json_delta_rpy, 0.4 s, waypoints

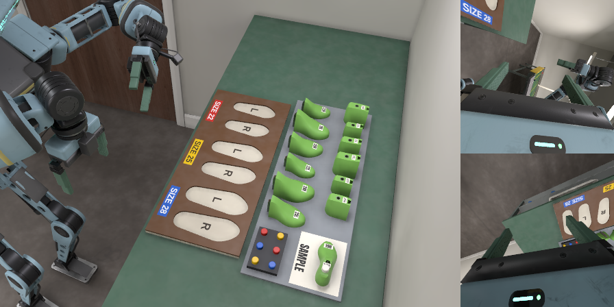R 507 -37 329, 0 0 -100, 0 100 0, 110. L 448 244 294, 35 -87 -34, 10 -32 94, 110. Base. Camera 1079 -471 1099, -30 60 -74, 89 45 0

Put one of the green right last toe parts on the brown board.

{"right": {"position": {"x": 0.2, "y": -0.2, "z": 0.6}, "rotation": {"roll": 0.0, "pitch": -0.1, "yaw": 0.0}}, "left": {"position": {"x": -0.6, "y": 10.3, "z": -59.6}, "rotation": {"roll": 25.7, "pitch": -2.0, "yaw": -7.6}}}
